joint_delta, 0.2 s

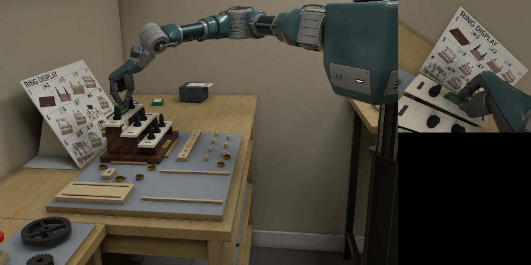R joints 101 83 -105 97 -122 63 -120, 535 -497 170, 2 -2 -100, 81 -59 3, 0, tips 15 38 124, 25 51 126, 6 53 125, -10 43 56, -22 42 51. Torso joints 740. Base. Camera 782 802 478, -34 -89 -30, -93 37 -4

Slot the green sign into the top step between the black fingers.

R500500500500500500500501t500499500i500501500m500502500r500500500l501499501 B500500500
